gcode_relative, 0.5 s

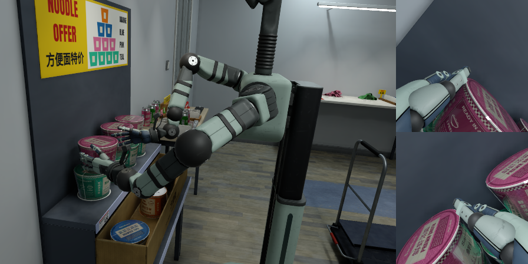R 561 89 394, 49 86 -15, 84 -51 -20, 35, tips 58 74 73, 28 119 84, 5 124 91, -19 119 85. L 574 199 382, 24 -97 5, -97 -24 11, 34, tips 57 -74 73, 28 -118 83, 5 -124 91, -19 -120 84. Base. Camera 154 1096 773, 11 -95 -29, -99 -13 7

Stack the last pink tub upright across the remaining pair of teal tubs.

T1 G91 G1 X23.5 Y-7.2 Z24.0 A-2.9 B14.6 C8.0 S35.3
T2 G91 G1 X-6.0 Y-14.9 Z21.6 A0.1 B14.0 C14.1 S34.2
